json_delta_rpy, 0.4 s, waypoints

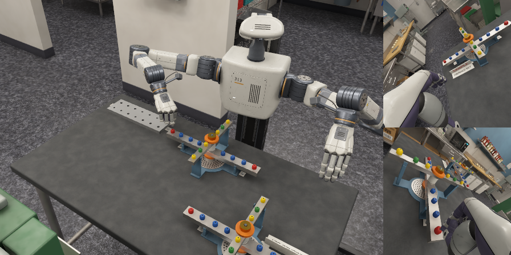R 448 -226 97, 11 12 -99, 62 76 16, 0, tips 21 44 81, 18 46 124, 6 44 74, -10 40 66, -22 39 60. L 557 383 212, 0 0 -100, -100 0 0, 96, tips 15 12 123, 21 -106 124, 4 -106 125, -13 -107 122, -28 -104 102. Base. Camera 1465 308 971, -73 -32 -61, -41 91 2

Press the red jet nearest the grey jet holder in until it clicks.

{"right": {"position": {"x": -0.6, "y": -1.5, "z": -20.3}, "rotation": {"roll": 0.4, "pitch": -0.1, "yaw": 0.3}, "thumb": {"thumb_x": -0.1, "thumb_y": 0.5, "thumb_z": 0.0}, "index": {"index_x": -0.5, "index_y": 1.4, "index_z": 0.5}, "middle": {"middle_x": 0.0, "middle_y": 0.0, "middle_z": -0.1}, "ring": {"ring_x": 0.0, "ring_y": -0.3, "ring_z": 0.2}, "little": {"little_x": 0.0, "little_y": 0.2, "little_z": 0.3}}, "left": {"position": {"x": 0.0, "y": 0.1, "z": 0.0}}}
